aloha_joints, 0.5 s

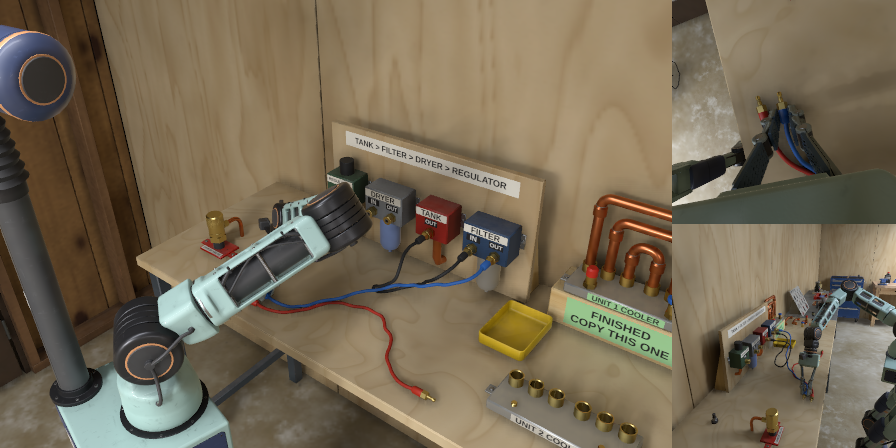R joints 20 64 65 111 -58 37 -30, 412 329 28, -8 41 -91, 98 19 0, 16. Torso joints 394. Base. Camera -163 -827 992, 48 70 -52, 81 -59 -4
[0.348, 1.123, 1.137, 1.941, -1.008, 0.640, -0.531, 0.12, 0.394, 0.000, 0.000, 0.000]

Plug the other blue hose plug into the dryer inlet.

[0.410, 0.895, 1.208, 2.017, -0.921, 0.595, -0.223, 0.00, 0.393, 0.000, 0.000, 0.000]
